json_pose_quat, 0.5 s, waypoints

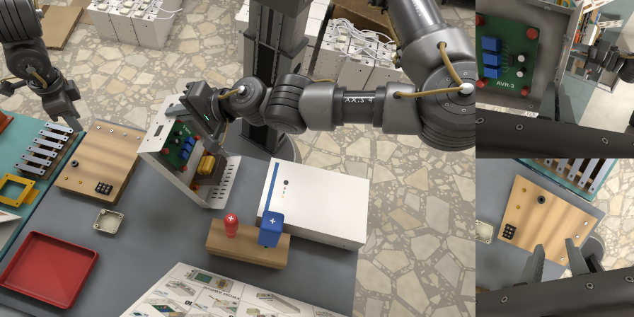R 590 -153 171, 0 0 -100, -49 -87 0, 34. L 466 80 251, 29 -82 -49, 17 -46 87, 3. Base. Camera 730 454 794, -41 -30 -86, -60 80 0
{"right": {"position": [0.590, -0.153, 0.171], "rotation": [0.002, -0.967, 0.256, 0.001], "gripper": 0.034}, "left": {"position": [0.466, 0.080, 0.251], "rotation": [0.499, 0.849, 0.148, 0.085], "gripper": 0.003}, "base": [0.000, 0.000, 0.000]}

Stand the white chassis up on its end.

{"right": {"position": [0.590, -0.153, 0.172]}, "left": {"position": [0.438, 0.160, 0.263], "rotation": [0.637, 0.752, 0.135, 0.106], "gripper": 0.000}}
